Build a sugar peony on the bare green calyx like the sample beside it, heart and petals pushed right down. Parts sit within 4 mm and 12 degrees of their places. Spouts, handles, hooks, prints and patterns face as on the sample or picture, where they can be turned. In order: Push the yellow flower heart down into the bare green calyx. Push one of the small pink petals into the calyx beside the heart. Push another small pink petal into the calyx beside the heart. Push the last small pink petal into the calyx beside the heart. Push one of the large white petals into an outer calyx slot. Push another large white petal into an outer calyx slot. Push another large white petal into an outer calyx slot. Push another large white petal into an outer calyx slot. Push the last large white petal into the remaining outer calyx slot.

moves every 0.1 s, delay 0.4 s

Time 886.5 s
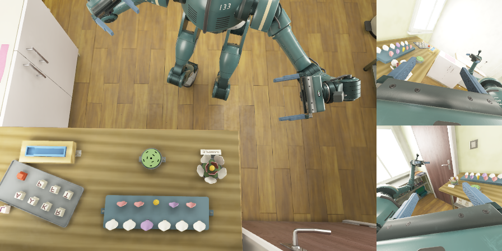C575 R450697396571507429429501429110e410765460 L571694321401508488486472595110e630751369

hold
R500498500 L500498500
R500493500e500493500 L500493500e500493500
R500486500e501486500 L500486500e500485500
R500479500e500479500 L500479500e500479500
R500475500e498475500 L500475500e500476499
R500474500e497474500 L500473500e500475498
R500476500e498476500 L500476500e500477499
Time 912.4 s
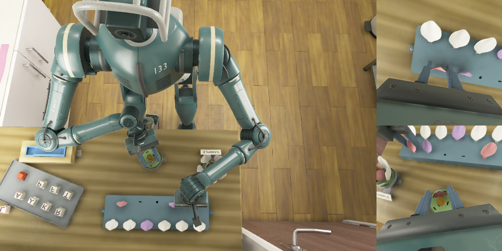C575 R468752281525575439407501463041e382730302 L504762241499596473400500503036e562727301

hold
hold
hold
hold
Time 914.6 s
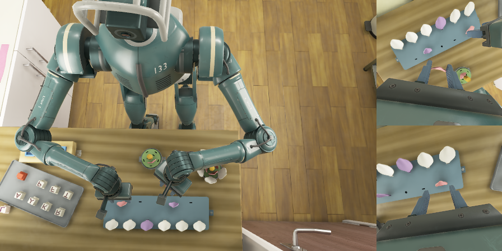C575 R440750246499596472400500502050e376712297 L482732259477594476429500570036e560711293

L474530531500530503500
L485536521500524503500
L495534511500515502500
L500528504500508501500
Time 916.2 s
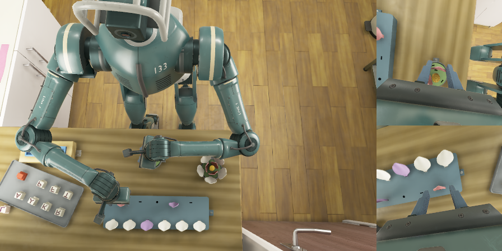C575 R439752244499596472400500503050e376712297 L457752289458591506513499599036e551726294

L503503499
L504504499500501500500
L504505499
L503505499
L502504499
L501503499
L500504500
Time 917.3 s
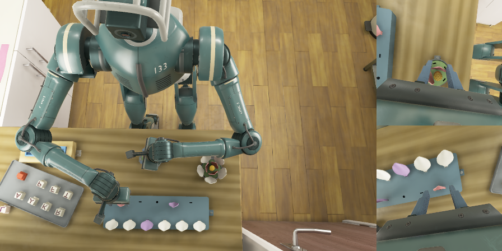C575 R439752244499596472400500503050e376712297 L459755288458591506514500599036e554727296

L500507500
L500506500
L500507500
L500509500
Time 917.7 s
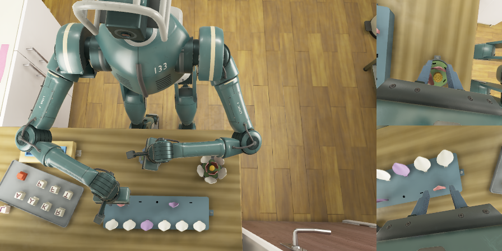C575 R439752244499596472400500503050e376712297 L459758288458591507514499599036e554728297

L500510500
L500511500
hold
hold
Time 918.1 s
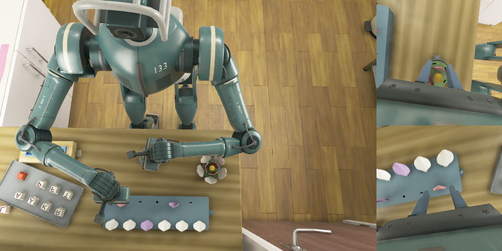C575 R439751244499596472400500503050e376712297 L459758288458590506514500599036e554728297

L500511499501500499490
L500512499
L500513500500500499500
hold
R500501499 L500514500
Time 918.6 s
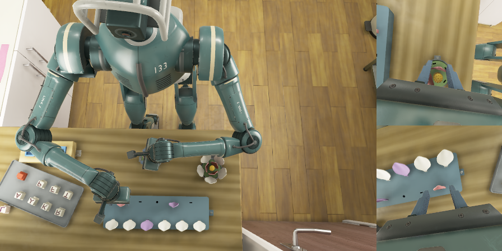C575 R439752244499596472400500503050e376712297 L459758288458590506514500599036e554728297

hold
hold
R500503498 L500508500
R500506498 L500503500500500500500
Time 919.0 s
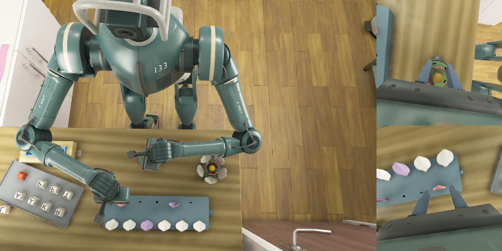C575 R439752244499596472400500503050e376712297 L459758288457590506515500599035e554728297

R500513498 L500501500
R501519497 L500501500500500500510
R501519497 L500501500500500500505
R501516497 L500501500
R500510499
R500505499500501500479
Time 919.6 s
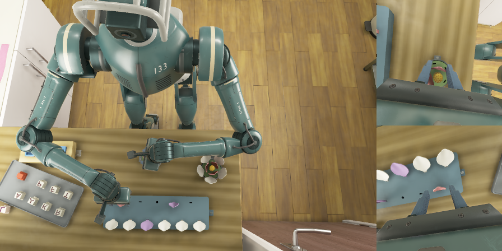C575 R439754243499596473400500503050e377714297 L459758288457590506515500599035e554728297

L500499500
R500500500500500500500 L500497500
L500491500
L500486500
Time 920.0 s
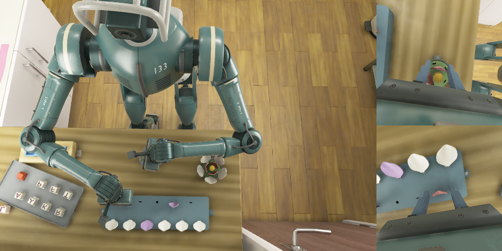C575 R439761242499596473400500503050e377716298 L459759288457590506515500599040e554728297

L500480500
L500478500
R500501500500500500504 L500484500
L500491500
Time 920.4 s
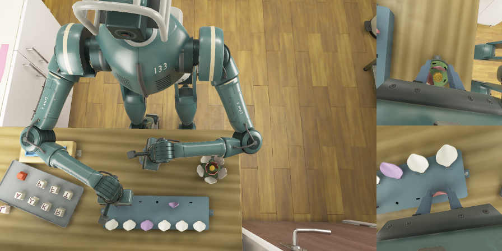C575 R439761242499596473400500504036e377717298 L459757288457590506515500599040e554728297

hold
R500500500
hold
hold
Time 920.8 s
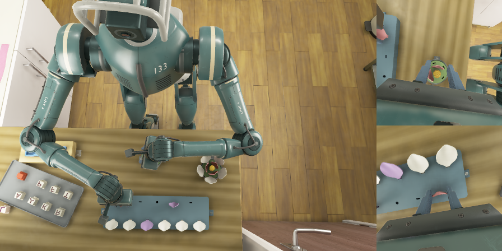C575 R439761242499596472400500504036e377717298 L459749288457590506515500599040e553724294

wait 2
R500499500 L500498500500497500517
R500497500 L501496498500492500500
R500493499 L505494493500485501500
R500487498 L512492487500479501500
R500479497500499500500 L521493477500473502500
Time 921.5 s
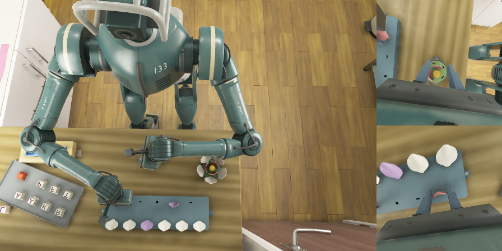C575 R439761242499596472400500504036e377717298 L459748288457590506515500599040e553724294

R501472497500497500500 L529494467499469502500
R503467499499490500500 L536498460499468502500
R505464503499482500500 L540500455499468501500
R509464510498473499500 L543502452499468501500
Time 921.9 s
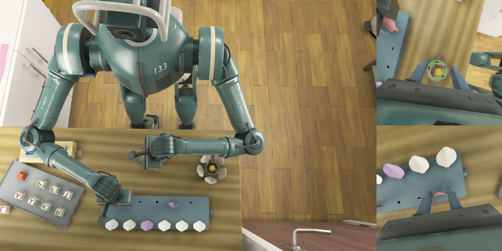C575 R439757242499596472400500503036e377714297 L463745284456590496490500599057e558723296

R513467517498466499500 L544502451499468501500
R516474524498461499500 L544503451499468502500
R519480530499459498500 L543504451498467501500
R520487534499458498500 L543505452498467501500
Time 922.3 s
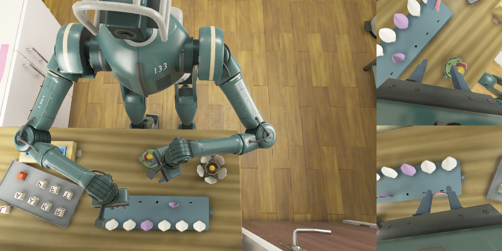C575 R440745242503596472401500489036e377709296 L475744269460589477451500587057e566722300

R520492535499458497500 L541506454498468500500
R521496536499458497500 L537509457498471500500
R521498537499458497500 L530512463498475500500
R520499537499459497500 L520514474499482500500
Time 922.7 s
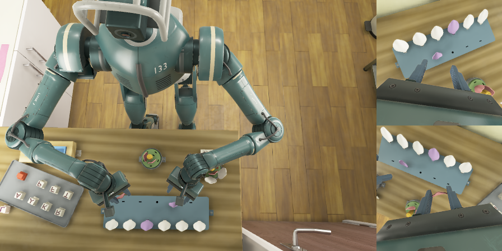C575 R448732253521595476425500433036e372705297 L496746245476587458413500549057e571721304

R520501537500459497500 L511514483499488500500
R520504537501459497500 L504510491
R519508536501458497500 L501506496
R518513534501458497500 L499502499500500500500
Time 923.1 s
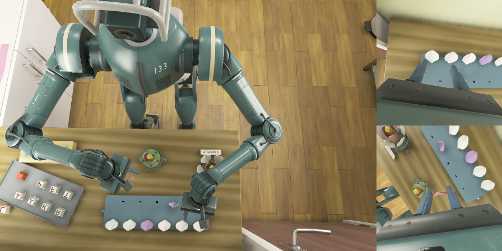C575 R456731266534594489470500405036e372706298 L509749229492586450401500515057e570721303

R516520530501460498500
R511527523502466498500
R507532516501472498500 L500500500
R502531507501482499500
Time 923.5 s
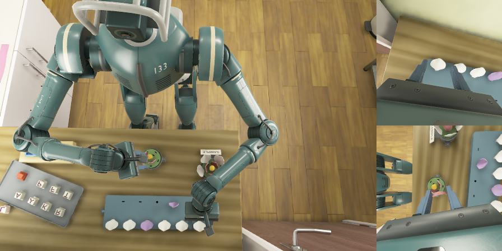C575 R466733284537592514538499407036e380711295 L512754224498586449400500504057e567723302

R500526502500491500500
R499516499500496500500
R499509499
R500504499
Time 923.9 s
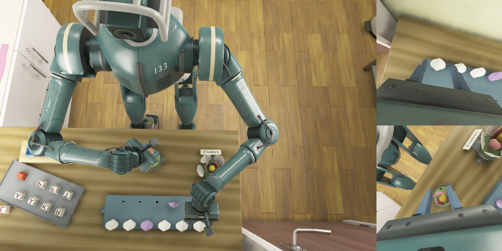C575 R471743292529591531573500432036e385716294 L512754224498586449400500504057e567723302

R500503500
R500502500
hold
R500501500
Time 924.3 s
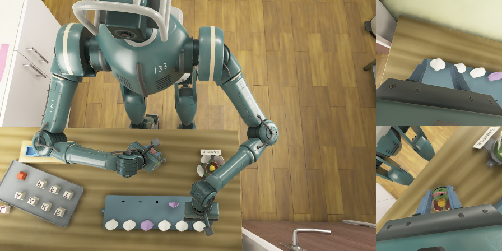C575 R470751292526591534579500439036e386719295 L512754224498586449400500504057e567723302

R500501500
hold
hold
hold
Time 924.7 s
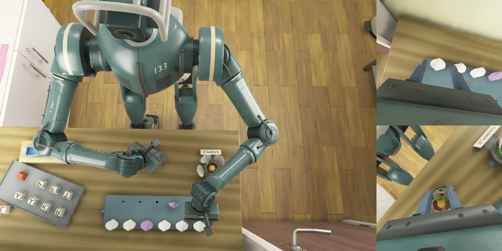C575 R470752292526591533579500439036e386720295 L512754224498586449400500504057e567723302

R499501499
R498502497500501499500
R498503496
R498503497
R499503499
R500504500
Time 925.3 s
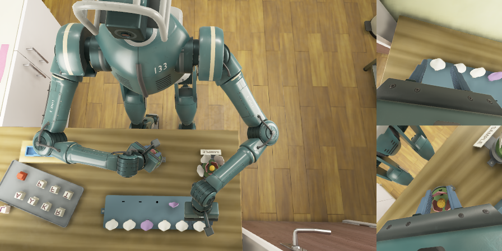C575 R470753292526591533579500439036e386720296 L512754224498586449400500504057e567723302

R500505500
R500506500
R500506500
R500506500
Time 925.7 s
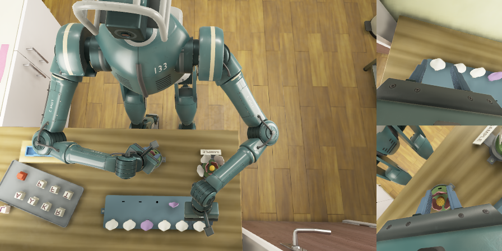C575 R470754291527590533579499438036e385721296 L512754224498586449400500504057e567723302

R500506500
R500506500
R500506500
R500506500
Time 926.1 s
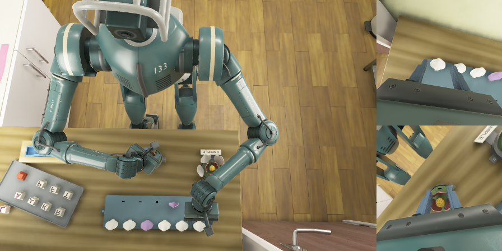C575 R470756291527590533578499438036e385722297 L512754224498586449400500504057e567723302

R500507500
R500508500
hold
hold
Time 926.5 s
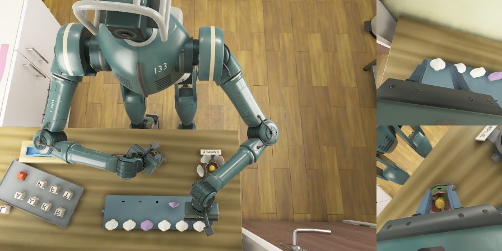C575 R469758291527590533579499438036e385722297 L512754224498586449400500504057e567723302

R500505500 L500503499
R500502500500500500500 L500506498
L500514495
R500501500500500500510 L499520494
R500501500500500500505 L499521494
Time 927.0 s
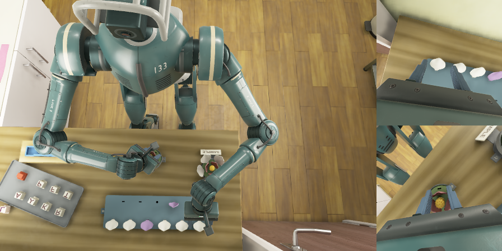C575 R469758291527590533579499438036e385722297 L512754224498586449400500504057e567723302

L500517495500500499500
L500509496
L499505498500500500480
R500500500
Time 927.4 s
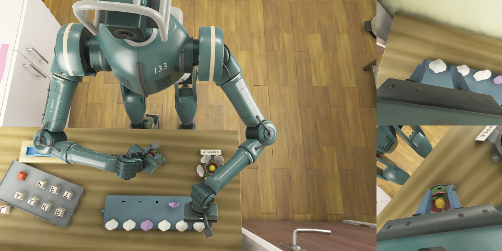C575 R469758291527590534579499438036e385723297 L511760222498586449400500504057e566725302

R500498500
R500492500
R500485500
R500480500
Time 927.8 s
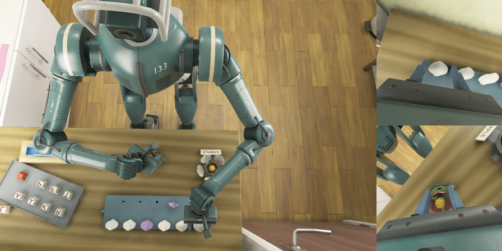C575 R469758291527590534579499438041e385723297 L511764221498586449400500504052e565726302

R500478500
R500483500
R500491500
R500497500
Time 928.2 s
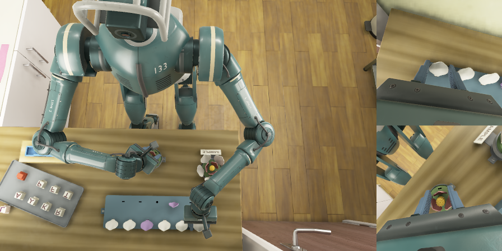C575 R469752291527590533579499438041e385720296 L511764221498586449400500504045e565726302

hold
hold
R500500498500505500517 L500499500
R499500496500510500500 L500497500
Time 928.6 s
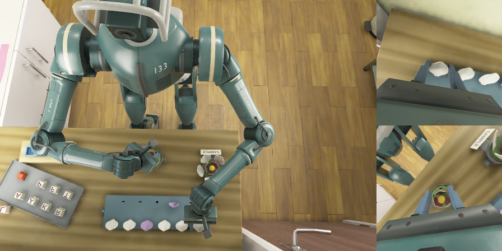C575 R469748291527590533579499438041e385718295 L511764221498586449400500504045e565726302

R496501490500519500500 L500491499
R494501482500528500500 L499484498
R492501473500536500500 L498475497500501500500
R491501467500540500500 L496468499499503500500
R489502463500542500500 L487464508499507500500
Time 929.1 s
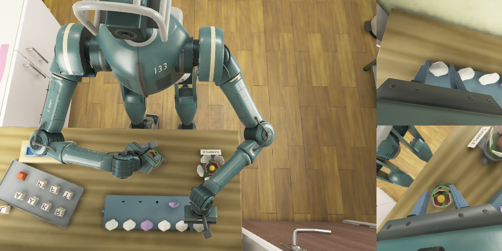C575 R469748290530590531574499433056e384718295 L511764221498586449400500504045e565726302

R488501462500542501500 L477465519499512500500
R488501461500542501500 L466472530498519500500
R488501460500542500500 L459481538497523500500
R488502460500542500500 L455489543497525500500
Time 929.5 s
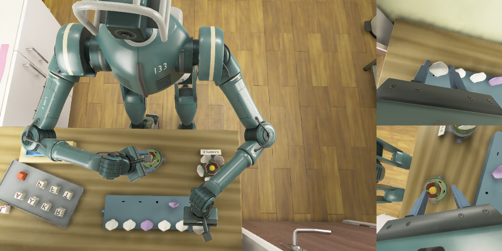C575 R466748280541590514533499406058e376718299 L510754220497586448400500506045e565722300

R487502460500542500500 L454494545497526501500
R487502460500543500500 L453497546497527502500
R488502460500543501500 L453498547498527502500
R488502460500543501500 L452499548498527502500
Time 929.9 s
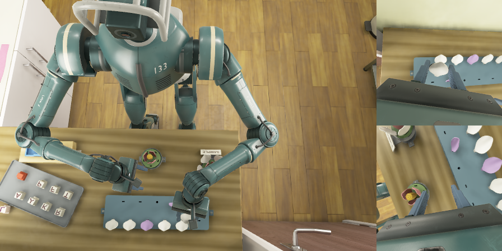C575 R460748261541590485465500406058e372718301 L495741235482584448406501534045e566720300

R487502462499541500500 L453499546498527502500
R487503463499538500500 L454501546498526503500
R489505465499534501500 L456506546498526503500
R492506472500525501500 L462515541498523503500
